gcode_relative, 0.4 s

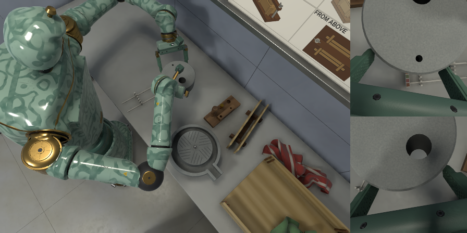R 507 48 199, 19 46 -87, 92 -39 0, 110. L 517 170 201, 11 -50 -86, -97 -23 1, 110. Base. Camera 459 -412 982, 5 39 -92, 100 -9 2

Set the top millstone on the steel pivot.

T1 G91 G1 X0.2 Y-0.4 Z-0.1 A0.0 B0.0 C0.0 S105.0
T2 G91 G1 X0.2 Y-0.4 Z-0.1 A0.0 B0.0 C0.0 S105.0
M100 (base) 26.9 -79.1 -9.2
